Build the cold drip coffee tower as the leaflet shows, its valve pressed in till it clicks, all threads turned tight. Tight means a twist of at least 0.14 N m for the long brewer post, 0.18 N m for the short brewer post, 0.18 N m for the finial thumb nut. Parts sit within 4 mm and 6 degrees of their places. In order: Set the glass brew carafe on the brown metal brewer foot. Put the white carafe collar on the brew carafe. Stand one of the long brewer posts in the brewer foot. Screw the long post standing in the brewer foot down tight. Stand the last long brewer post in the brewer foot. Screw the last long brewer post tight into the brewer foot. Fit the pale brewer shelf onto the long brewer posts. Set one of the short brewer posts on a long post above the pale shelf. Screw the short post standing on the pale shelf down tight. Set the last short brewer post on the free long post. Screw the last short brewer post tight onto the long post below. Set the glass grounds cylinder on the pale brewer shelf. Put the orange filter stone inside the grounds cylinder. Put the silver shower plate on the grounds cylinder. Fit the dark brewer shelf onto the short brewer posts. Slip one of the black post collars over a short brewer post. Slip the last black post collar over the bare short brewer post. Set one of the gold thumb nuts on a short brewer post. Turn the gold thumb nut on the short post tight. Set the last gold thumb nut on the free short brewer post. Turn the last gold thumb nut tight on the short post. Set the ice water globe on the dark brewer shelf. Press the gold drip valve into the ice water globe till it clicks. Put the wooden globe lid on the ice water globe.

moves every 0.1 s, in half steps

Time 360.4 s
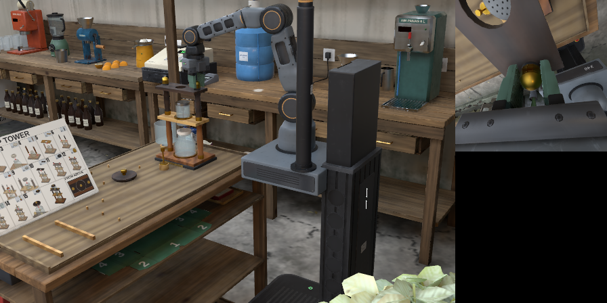C520 R466625775500600500581500558027e541558740

R500500500500614500500
R500500500498614499500
R500500500498612499500
R500500500500612500500
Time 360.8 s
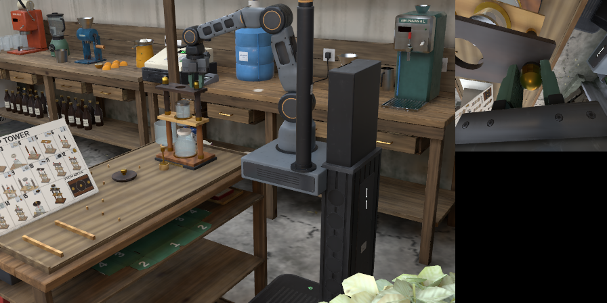C520 R466625775500600500595500470027e541558740

R500500500500614500500
R500500500500614500500
R500500500500612500500
R500500500500612500500
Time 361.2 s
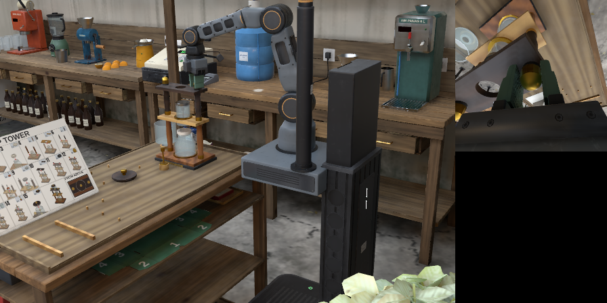C520 R466625775500600501542500409027e541558740

R500500500500614500500
R500500500498614499500
R500500500498612499500
R500500500499614502500
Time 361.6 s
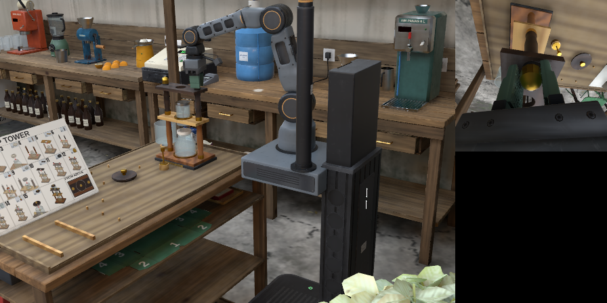C520 R466625775500600501471501404027e541558740

R500500500499614502500
R500498500498612499500
R500498500498614499500
R500498500499614502500
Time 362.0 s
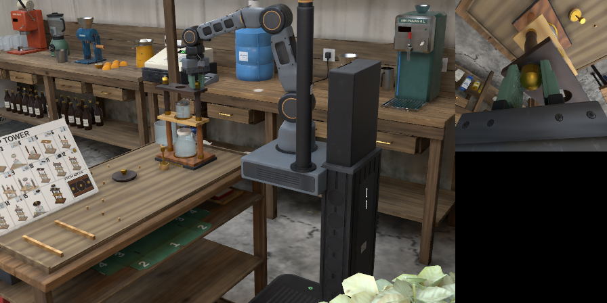C520 R466625775500600500410501456027e541558740

R500498500499612502500
R500498500500614500500
R500498500500614500500
R500498500499614502500
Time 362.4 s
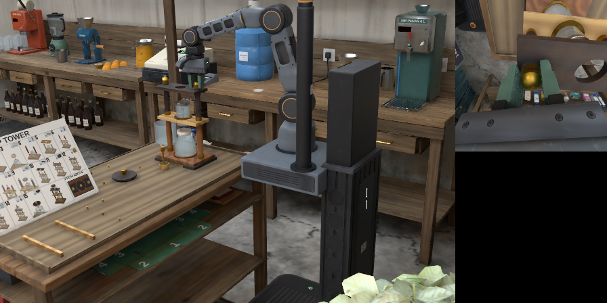C520 R466625775500600500411500546027e541558740

R500498500499614502500
R500498500500612500500
R500498500500612500500
R502498501500614500500
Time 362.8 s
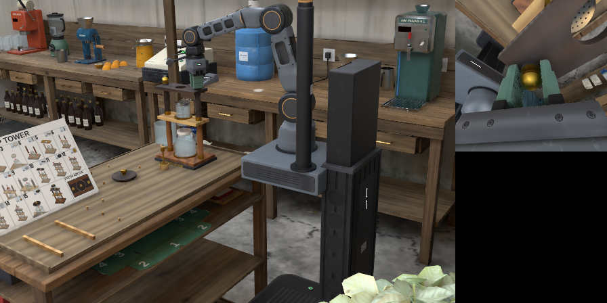C520 R466625775500600500474500597027e541558740

R502498501500606500500
R500498500500566500500
R500498500500526500500
hold
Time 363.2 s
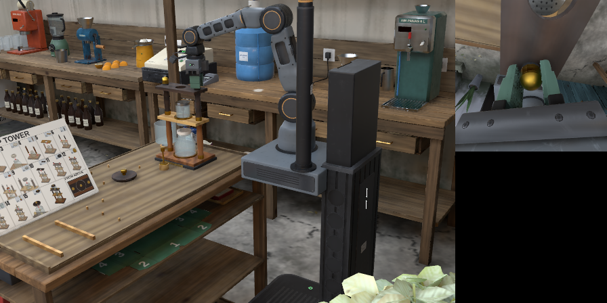C520 R466625775500600500524500597027e541558740

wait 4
R500500500
hold
hold
R500500500500500500510
R500500500500498500508
R502500501500488500500
R502500501500472500500
